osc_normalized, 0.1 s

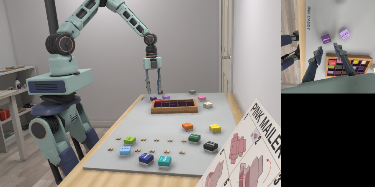R 424 246 85, 1 -4 -100, 90 44 -1, 44. Base. Camera 706 -1052 401, -26 93 -24, 97 25 -8

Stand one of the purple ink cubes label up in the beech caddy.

[-0.017, 0.042, -0.034, 0.018, 0.002, 0.040, 0.36, 0.000, 0.000, 0.000]
